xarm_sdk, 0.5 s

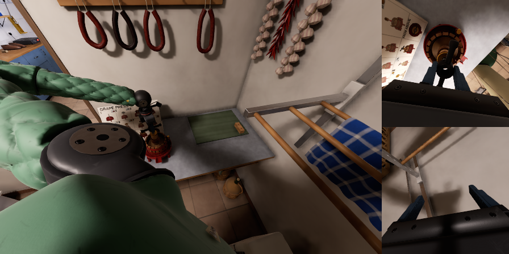R 333 -595 1639, 59 -32 -74, 67 71 23, 110. L 310 613 1054, 0 0 -100, -19 -98 0, 38. Base. Head 46 46. Camera 106 60 1619, 49 50 -72, 72 -70 0
right.set_servo_cartesian([332.8, -594.8, 1638.5, 163.0, 39.1, 125.6])
right.set_gripper_position(850)
left.set_servo_cartesian([309.6, 613.2, 1053.8, 179.9, 0.1, -10.9])
left.set_gripper_position(291)
base.move(0.0, 0.0, 0.0)
head.move(45.7, 45.9)

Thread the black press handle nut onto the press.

right.set_servo_cartesian([332.8, -595.5, 1638.3, 163.0, 39.1, 125.5])
left.set_servo_cartesian([311.4, 613.8, 1037.8, 180.0, 0.1, -10.9])
left.set_gripper_position(0)
